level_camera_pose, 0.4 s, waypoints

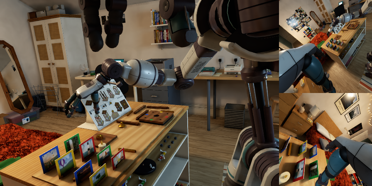R -299 329 977, -33 93 15, -80 -19 -56, 119, tips 21 -14 152, 33 129 154, 9 130 155. L -5 -4 255, 0 100 0, 59 0 -81, 119, tips 22 14 152, 30 -130 154, 6 -130 154. Base. Camera 568, -2 25 97, 100 8 0
R425582494467593515420481444119t500500500i500500500m500500500 L499499314500600500559500419119t500500500i500500500m500500500 B500500500

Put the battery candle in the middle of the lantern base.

R443592491500600501414500448119
